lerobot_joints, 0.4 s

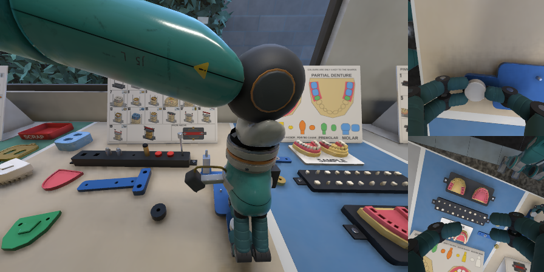R joints 91 103 -65 121 -67 95 108, 328 -363 1102, 0 0 -100, -40 92 0, 35, tips 0 -27 130, 12 25 131, -12 25 131. L joints 87 20 -89 96 -99 73 96, 335 -59 817, -4 -1 -100, 100 2 -4, 19, tips 0 19 129, 12 -17 131, -12 -17 131. Torso joints 486. Base. Head 0 28. Camera 199 0 1071, 88 0 -47, 0 -100 0
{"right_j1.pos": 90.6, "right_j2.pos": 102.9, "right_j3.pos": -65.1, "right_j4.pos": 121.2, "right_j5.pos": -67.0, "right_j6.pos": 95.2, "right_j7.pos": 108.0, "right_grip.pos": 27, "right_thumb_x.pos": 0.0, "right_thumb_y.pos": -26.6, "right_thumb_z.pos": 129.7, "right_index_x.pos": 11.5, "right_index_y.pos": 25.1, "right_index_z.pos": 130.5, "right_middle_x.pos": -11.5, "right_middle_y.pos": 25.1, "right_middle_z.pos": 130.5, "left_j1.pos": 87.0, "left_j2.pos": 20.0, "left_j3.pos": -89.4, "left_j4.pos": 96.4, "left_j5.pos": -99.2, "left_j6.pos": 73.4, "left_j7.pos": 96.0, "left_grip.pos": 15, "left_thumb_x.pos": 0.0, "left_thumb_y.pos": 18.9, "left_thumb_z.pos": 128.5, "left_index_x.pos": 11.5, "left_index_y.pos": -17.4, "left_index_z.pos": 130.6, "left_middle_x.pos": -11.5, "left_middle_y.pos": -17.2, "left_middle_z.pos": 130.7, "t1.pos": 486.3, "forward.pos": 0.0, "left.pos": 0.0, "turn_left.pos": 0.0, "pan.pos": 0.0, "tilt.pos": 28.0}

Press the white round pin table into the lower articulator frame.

{"right_j1.pos": 90.6, "right_j2.pos": 102.9, "right_j3.pos": -65.1, "right_j4.pos": 121.1, "right_j5.pos": -67.0, "right_j6.pos": 95.2, "right_j7.pos": 107.9, "right_grip.pos": 28, "right_thumb_x.pos": 0.0, "right_thumb_y.pos": -26.4, "right_thumb_z.pos": 129.6, "right_index_x.pos": 11.5, "right_index_y.pos": 24.8, "right_index_z.pos": 130.2, "right_middle_x.pos": -11.5, "right_middle_y.pos": 24.8, "right_middle_z.pos": 130.2, "left_j1.pos": 86.1, "left_j2.pos": 19.5, "left_j3.pos": -90.1, "left_j4.pos": 95.5, "left_j5.pos": -100.1, "left_j6.pos": 72.8, "left_j7.pos": 95.7, "left_grip.pos": 3, "left_thumb_x.pos": 0.0, "left_thumb_y.pos": 9.9, "left_thumb_z.pos": 124.6, "left_index_x.pos": 11.5, "left_index_y.pos": -5.4, "left_index_z.pos": 123.6, "left_middle_x.pos": -11.5, "left_middle_y.pos": -5.2, "left_middle_z.pos": 123.7, "t1.pos": 486.2, "forward.pos": 0.0, "left.pos": 0.0, "turn_left.pos": 0.0, "pan.pos": 0.0, "tilt.pos": 28.0}
